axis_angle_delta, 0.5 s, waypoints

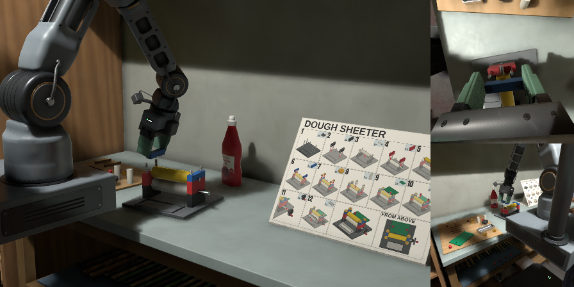R 413 32 140, -6 34 -94, 99 17 0, 60. Base. Camera -605 -1067 483, 74 64 -22, 66 -75 0

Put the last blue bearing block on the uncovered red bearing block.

position: -0.8 1.0 -1.7; rotation: -0.53 -0.45 0.72 0.6; gripper: 4.9
base: 0.0 0.0 0.0
